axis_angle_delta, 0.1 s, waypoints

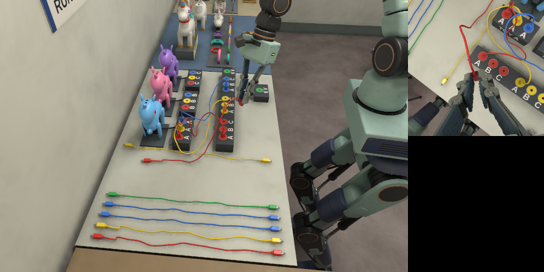R 435 42 194, 18 28 -94, 82 -57 -1, 11. Base. Camera 419 800 749, 13 -70 -70, -98 -19 1

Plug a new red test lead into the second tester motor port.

position: 3.9 -1.5 -3.6; rotation: 0.79 -0.50 0.36 21.0; gripper: 0.0
base: 0.0 0.0 0.0
